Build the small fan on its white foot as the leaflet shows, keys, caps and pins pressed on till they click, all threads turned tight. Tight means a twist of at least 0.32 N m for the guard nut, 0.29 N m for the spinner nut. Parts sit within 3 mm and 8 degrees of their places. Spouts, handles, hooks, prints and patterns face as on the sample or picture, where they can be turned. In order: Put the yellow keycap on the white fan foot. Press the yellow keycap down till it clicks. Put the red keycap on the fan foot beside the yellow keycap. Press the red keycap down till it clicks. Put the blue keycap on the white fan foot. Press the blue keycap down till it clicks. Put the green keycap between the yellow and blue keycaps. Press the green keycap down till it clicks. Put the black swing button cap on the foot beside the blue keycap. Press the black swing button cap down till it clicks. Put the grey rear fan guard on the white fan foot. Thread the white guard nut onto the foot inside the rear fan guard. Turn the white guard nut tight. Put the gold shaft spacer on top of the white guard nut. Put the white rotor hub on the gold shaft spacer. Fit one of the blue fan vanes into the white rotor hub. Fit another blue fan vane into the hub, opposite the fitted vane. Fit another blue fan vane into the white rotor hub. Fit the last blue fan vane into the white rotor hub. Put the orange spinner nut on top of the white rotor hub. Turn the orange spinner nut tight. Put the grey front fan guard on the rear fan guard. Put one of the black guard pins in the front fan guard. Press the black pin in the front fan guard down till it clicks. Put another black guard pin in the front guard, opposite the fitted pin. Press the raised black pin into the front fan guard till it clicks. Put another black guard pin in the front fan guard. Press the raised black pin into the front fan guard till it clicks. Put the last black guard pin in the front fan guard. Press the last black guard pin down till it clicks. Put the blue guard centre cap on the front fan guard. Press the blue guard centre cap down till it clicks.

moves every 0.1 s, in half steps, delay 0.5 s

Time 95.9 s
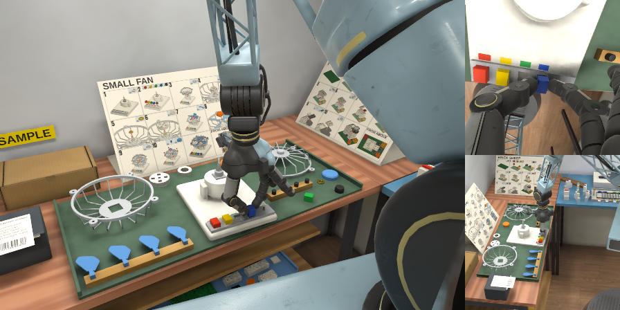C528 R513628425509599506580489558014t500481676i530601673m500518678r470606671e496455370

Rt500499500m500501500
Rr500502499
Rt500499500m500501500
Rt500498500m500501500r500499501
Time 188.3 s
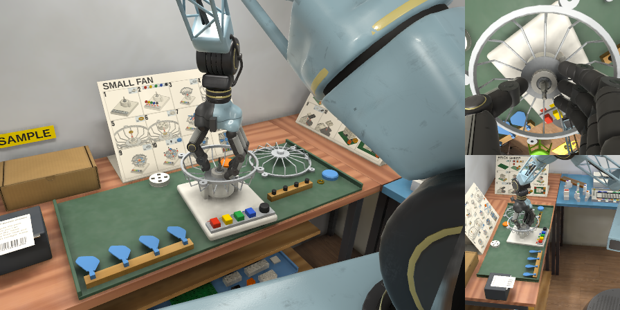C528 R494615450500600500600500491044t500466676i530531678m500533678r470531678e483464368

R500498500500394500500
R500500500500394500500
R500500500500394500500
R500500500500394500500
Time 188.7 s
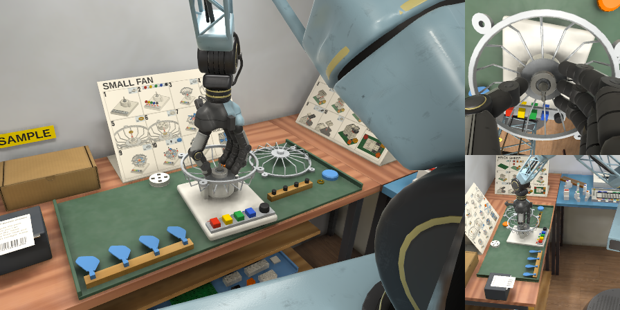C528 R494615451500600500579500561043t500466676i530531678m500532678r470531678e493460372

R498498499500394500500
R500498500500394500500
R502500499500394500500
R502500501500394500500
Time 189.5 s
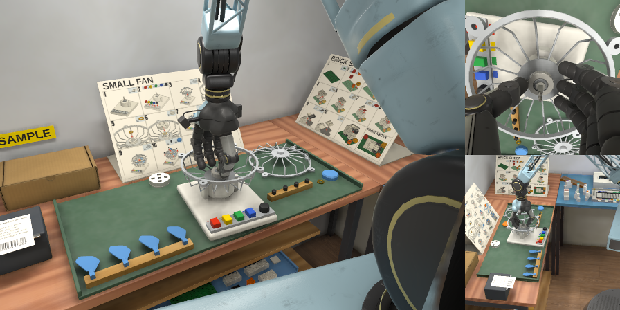C528 R494615450500600500442500581043t500466676i530531678m500532678r470531678e514456379

R502500499500394500500
R502500501500394500500
R500500500500394500500e545512516
R500500500500394500500
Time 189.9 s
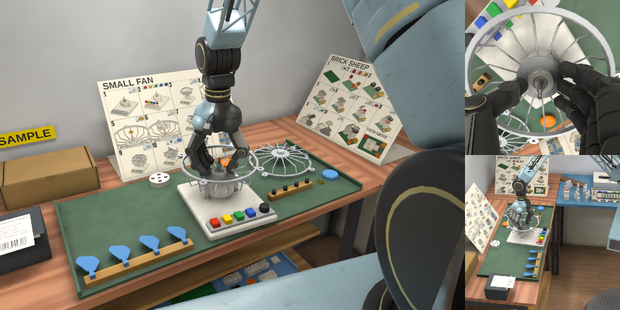C528 R494615450500600500402500518043t500466676i530531678m500532678r470531678e524456383

R501500498500394500500
R502500501501394498500
R502500501501394498500
R500502500500398500500
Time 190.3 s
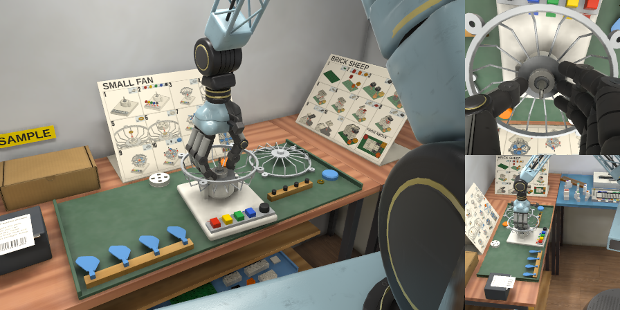C528 R494615450500600500417500444043t500466676i530531678m500532678r470531678e535457386

R500500500498414499500
R502500501500432500500
R500500500500458500500
hold
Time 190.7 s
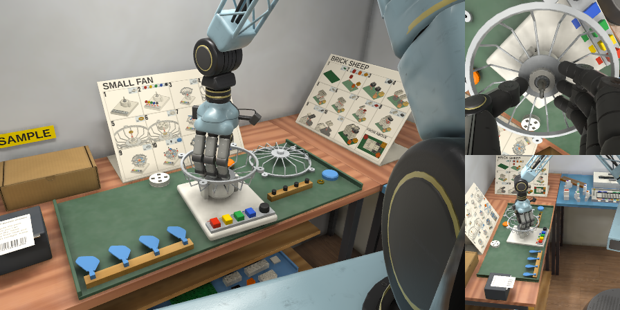C528 R494615450500600500479501402043t500466676i530531678m500532678r470531678e545460389

R500500500500498500500
hold
Ri500499500m500499500r500499500
Rt500504500i500496500m500496500r500496500
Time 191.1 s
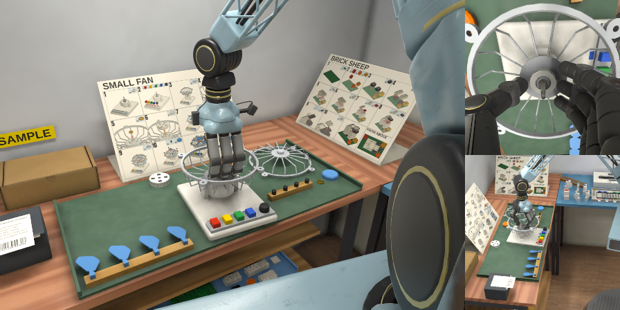C528 R494615450500600500541500409043t500466676i530531678m500532678r470531678e554464392

R501504498t500507500i500492500m500492500r500492500
R501504498500502500500t500510500i500495500m500490500r500495500
R501502498500504500500t500504500i500495500m500500501r500495500
R500500500500522500500t500501500i500499500m500499500r500499500
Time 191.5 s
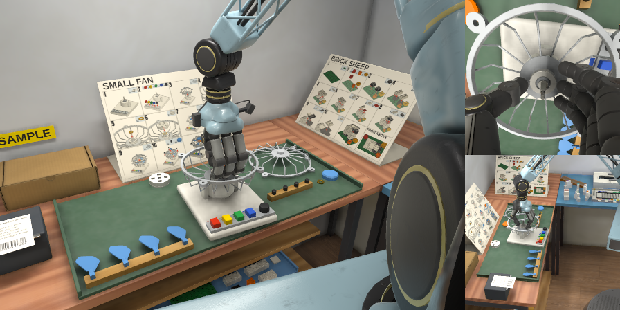C528 R494615450500600500548500412043t500466676i530531678m500532678r470531678e555465393

R500502500500544500500t500504499i500499500m500496499r500499500
R500502500500570500500t500508497i500497499m500494498r500497499
R500502500499588502500t500512496i500495499m500492498r500495499
R500502500499600502500t500510497i500496499m500493498r500496499
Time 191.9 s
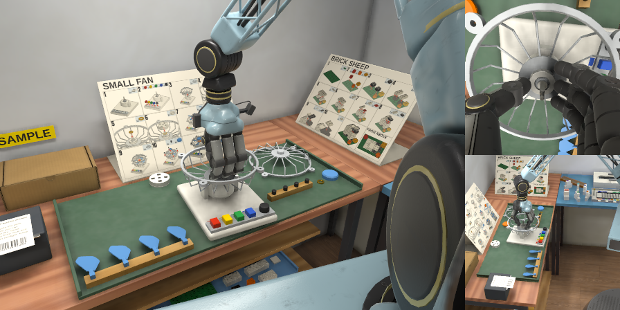C528 R494615450500600500547500412033t500471676i530525678m500527679r470525678e555465393

R501500498500606500500t500506499i500499500m500494499r500499500
R499500498500608500500t500504499i500502500m500495499r500502500
R499502498500606500500
R499502498500606500500
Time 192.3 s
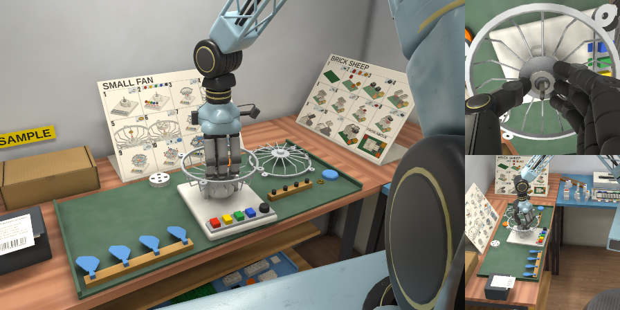C528 R494616450500600500512500401033t500471676i530523678m500527678r470523678e551463392

R498500499500608500500
R498502499500608500500
R498502499499606502500
R498500499499606502500
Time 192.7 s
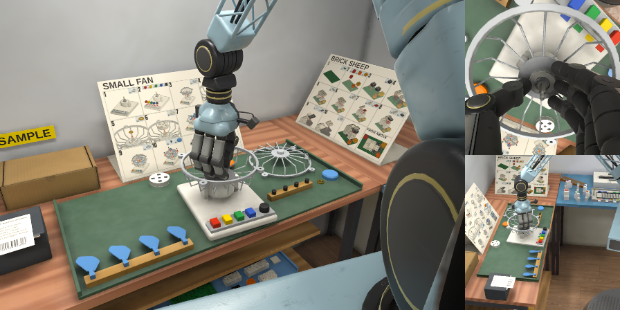C528 R494616450500600500440500420033t500471676i530521677m500527678r470521677e541459388

R499502498500606500500
R496502499500608500500
R496502499499608502500
R496502499499606502500m500496499e443502482
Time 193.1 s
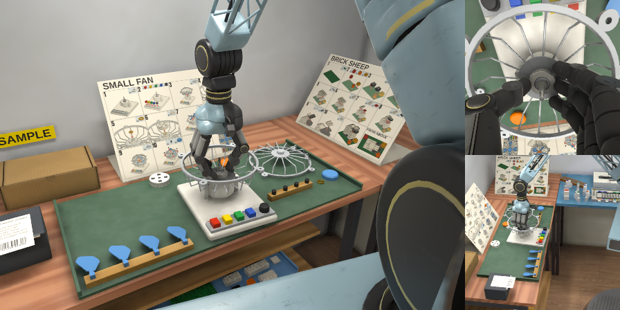C528 R495616450500600500401500484033t500471676i530522677m500527678r470522677e530457385

R496502499499606502500
R496502499500606500500
R496502499500606500500
R496502499500606500500
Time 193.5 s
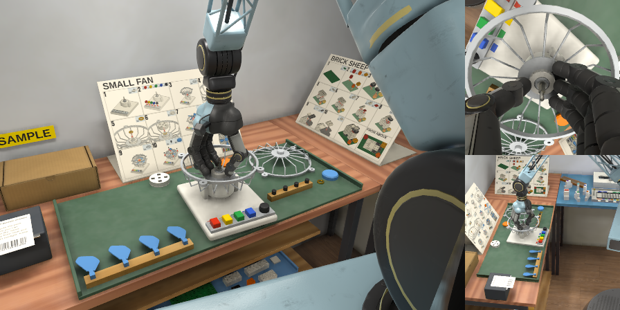C528 R495616450500600500418500557033t500471676i530522677m500527678r470522677e520456382

R496502499499608502500
R496502499499608502500
R496502501500606500500
R496502501500606500500
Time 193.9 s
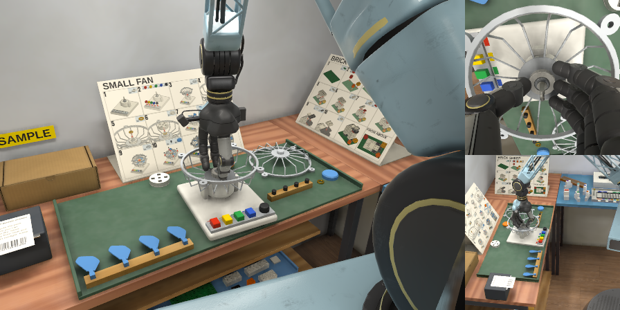C528 R495616450500600500481500598033t500471676i530522677m500527678r470522677e509456378

R498502499500608500500
R501504498499606502500
R502506494498604501500m500493498
R499504496498602499500e443528481
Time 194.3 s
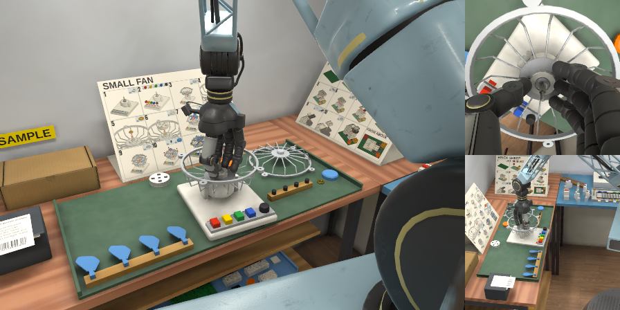C528 R495616450500600500555500584033t500472676i530522677m500528678r470522677e499458375

R499504498498602499500t500502500
R499506498500602500500
R499506496500600500500
R498500499500462500500
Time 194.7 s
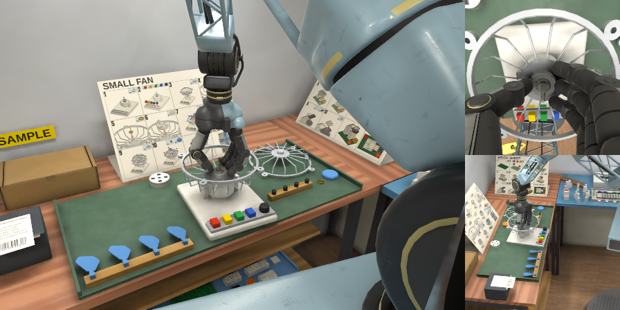C528 R495616450499600500597501523032t500474675i530522677m500529678r470522677e488461371

hold
hold
R501502502
Rt500503499i500499500m500497500r500499500
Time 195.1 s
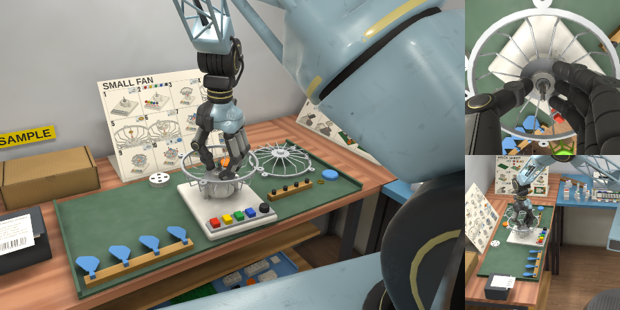C528 R495615451500600501588501453031t500474675i530522677m500528678r470522677e478466367

R499506498
R499510498
R499512498
R499516498
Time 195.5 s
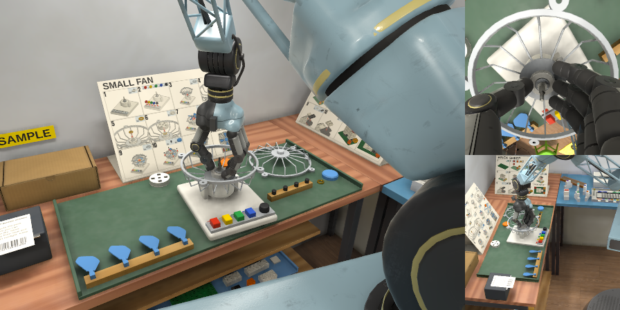C528 R495615451500600501597501476028t500474675i530522677m500526677r470522677e481465368

R499518498
R499516498
R499516498498508499500
R499516498498526499500
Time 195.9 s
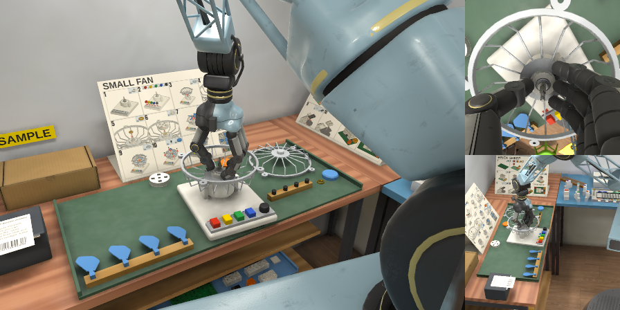C528 R495615451500600501597500476028t500475675i530521677m500526678r470521677e481465368

R499516498498540501500
R499516498499544502500
R497516495499544502500
R494514492498544501500
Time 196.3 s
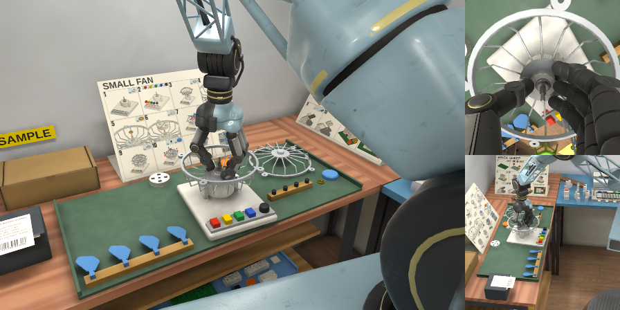C528 R495615451500600501597501475028t500475675i530521677m500526677r470521677e481465368

R494516492498540501500
R495514494499528502500
R495514494499520502500
R495514494499516502500e485514500
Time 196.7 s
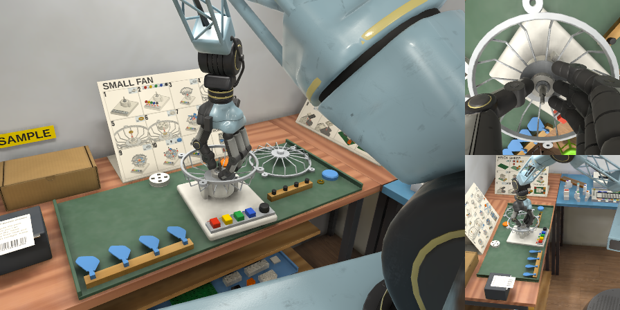C528 R496616452500600501587501450028t500475675i530521677m500526677r470521677e478467368

R495514494498516501500e485514500
R495514494498516501500
R495514496499516502500
R495514496500516500500
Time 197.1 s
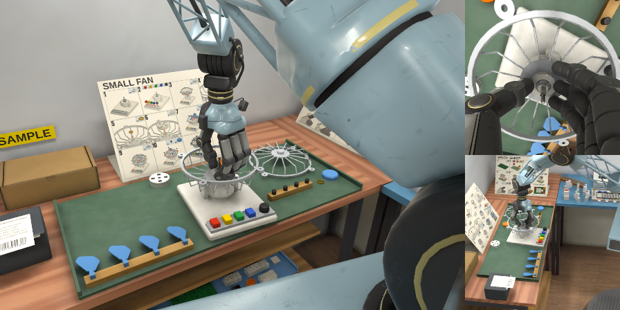C528 R495616451500600501573501431029t500475675i530521677m500527677r470521677e475469366

R495514496498518499500
R495514496498518501500
R497514497499516502500
R500500500500496500500
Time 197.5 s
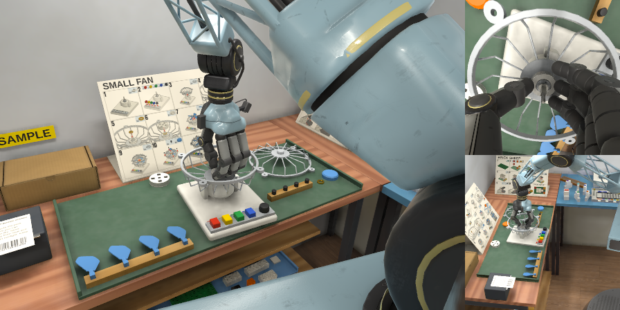C528 R495616451499600500565501424029t500475675i530521677m500528678r470521677e473470366

hold
hold
R498504499500500500500t500501500m500493498
hold
